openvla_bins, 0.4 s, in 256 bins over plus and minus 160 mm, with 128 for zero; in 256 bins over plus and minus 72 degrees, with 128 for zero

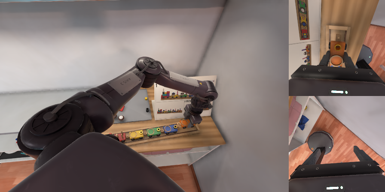R 408 423 221, 0 67 74, 74 50 -45, 110. L 274 166 698, 0 67 74, 15 74 -66, 43. Base. Head 42 48. Camera 720, 0 -67 -74

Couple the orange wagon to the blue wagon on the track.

128 128 128 128 128 128 255 133 144 146 128 128 128 77 128 128 128 128 128
